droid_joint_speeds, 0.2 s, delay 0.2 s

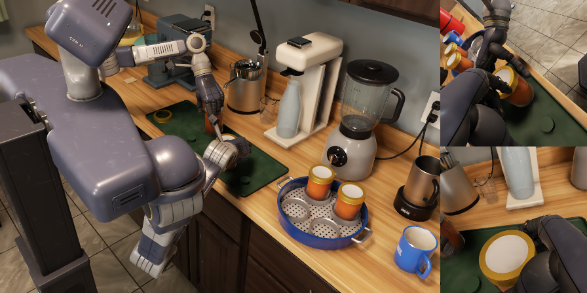R joints -81 22 58 107 -4 -61 45, 483 88 87, 18 75 -64, 97 -23 0, 88, tips 16 -5 125, 21 99 126, 4 99 125, -13 100 122, -28 99 105. L joints 50 88 -83 76 122 -87 -76, 483 198 149, 0 0 -100, 22 98 0, 60, tips 15 5 125, 15 -98 126, 6 -43 74, -10 -40 66, -21 -39 60. Torso joints 630. Base. Camera -192 -668 841, 52 61 -60, 77 -64 2

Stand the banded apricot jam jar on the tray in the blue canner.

[0.01, 0.01, 0.00, 0.01, 0.00, -0.02, -0.01, 0.32, 0.004, 0.035, 0.000, 0.000, -0.036, 0.001, 0.000, -0.036, 0.000, -0.004, -0.035, 0.000, 0.000, -0.025, 0.010, 0.32, 0.03, -0.05, -0.09, 0.05, -0.06, -0.15, 0.37, 0.000, 0.000, 0.000, 0.000, 0.000, 0.000, 0.000, 0.000, 0.000, 0.000, 0.000, 0.000, 0.000, 0.000, 0.000, -0.001, 0.000, 0.000, 0.00]
